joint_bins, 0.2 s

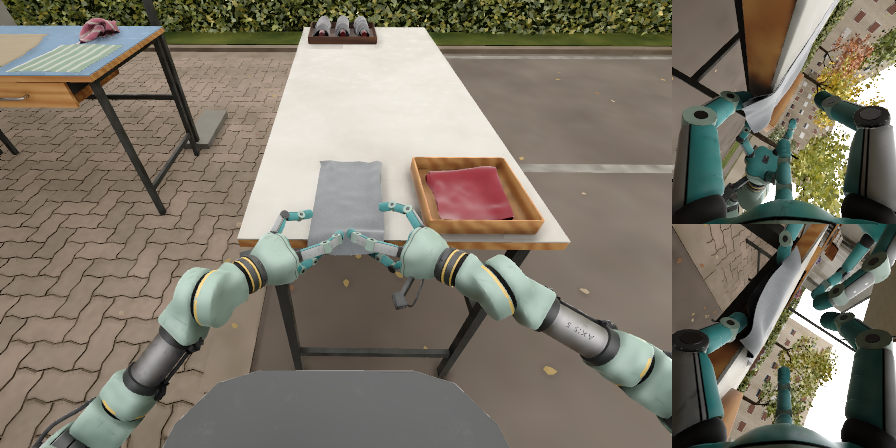R joints 32 46 -51 122 -160 31 -161, 524 -68 857, 67 72 -20, 14 15 98, 91, tips 0 -54 147, 47 26 147, -47 27 147. L joints 18 25 -30 123 -162 51 50, 526 32 846, 72 -67 -21, 66 56 49, 77, tips 0 47 147, 40 -23 147, -40 -23 147. Torso joints 261. Base. Head 0 45. Camera 106 0 1299, 71 0 -71, 0 -100 0

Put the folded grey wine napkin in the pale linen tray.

128 128 128 128 128 128 128 165 128 128 128 128 128 128 129 128 128 128 128 128 128 128 128 129 138 128 128 128 128 128 128 128 128 128 128 128 128 128 128 128
